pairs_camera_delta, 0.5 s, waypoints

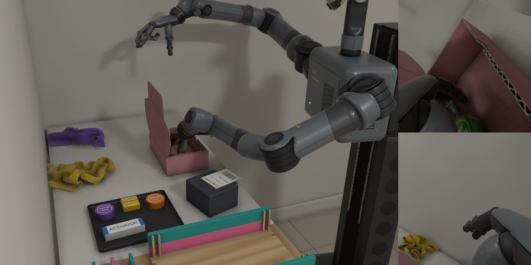R -158 -305 1543, -23 97 10, -88 -17 -44, 96, tips 17 -13 122, 29 106 123, 6 107 125, -13 40 67. L -103 91 1544, -32 90 29, 48 41 -77, 88, tips 17 12 122, 28 -97 123, 6 -88 124, -13 -40 65. Base. Camera 736, 0 -91 -41

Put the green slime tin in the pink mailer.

R: position x=+0 y=+0 z=+0 thumb thumb_x=+0 thumb_y=+0 thumb_z=+0 index index_x=+0 index_y=+0 index_z=+0 middle middle_x=+0 middle_y=+0 middle_z=+0 ring ring_x=+0 ring_y=+0 ring_z=+1 | L: position x=+0 y=-24 z=-11 grip=-18 thumb thumb_x=+0 thumb_y=-16 thumb_z=+1 index index_x=-1 index_y=+7 index_z=+1 middle middle_x=+0 middle_y=+0 middle_z=+0 ring ring_x=+0 ring_y=+0 ring_z=+2 | base forward=+0 left=+0 turn_left=+0.0
